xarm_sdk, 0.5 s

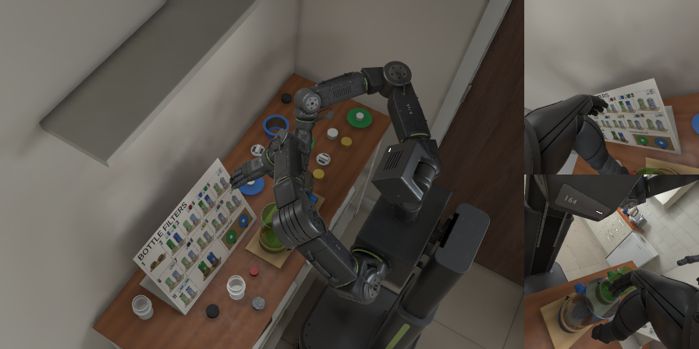R 416 -126 248, 0 1 -100, -40 92 1, 58, tips 13 5 105, 19 75 106, 5 75 105, -9 34 56, -18 33 50. L 482 79 347, 0 0 -100, -79 -61 0, 81, tips 13 20 97, 18 -99 98, 3 -100 99, -10 -100 96, -23 -97 79. Base. Camera 25 772 1704, 28 -45 -85, -85 -53 0
right.set_servo_cartesian([415.9, -125.8, 247.8, 179.7, 0.1, -156.3])
right.set_gripper_position(610)
right.move_thumb(13.0, 4.9, 104.6)
right.move_index(19.5, 75.5, 105.8)
right.move_middle(5.1, 75.1, 105.3)
right.move_ring(-8.7, 33.9, 55.8)
right.move_little(-18.3, 33.1, 50.0)
left.set_servo_cartesian([481.6, 79.0, 346.5, 179.8, 0.0, -52.2])
left.set_gripper_position(850)
left.move_thumb(12.9, 20.2, 97.4)
left.move_index(17.8, -99.3, 98.3)
left.move_middle(3.4, -100.1, 98.9)
left.move_ring(-10.5, -100.3, 96.2)
left.move_little(-23.2, -96.7, 79.1)
base.move(0.0, 0.0, 0.0)

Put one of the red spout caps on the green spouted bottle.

right.set_servo_cartesian([483.8, -266.5, 200.7, 179.7, 0.3, -182.8])
right.set_gripper_position(556)
right.move_thumb(13.0, 8.1, 104.8)
right.move_index(19.9, 73.7, 105.7)
right.move_middle(5.2, 71.7, 105.3)
right.move_ring(-8.7, 33.9, 54.8)
right.move_little(-17.9, 32.7, 50.7)
left.set_servo_cartesian([481.6, 78.0, 346.6, 179.9, 0.1, -52.1])
left.move_thumb(12.9, 20.4, 97.3)
left.move_ring(-10.4, -100.3, 96.6)
left.move_little(-23.2, -97.4, 78.9)
base.move(-0.1, 0.1, 0.0)
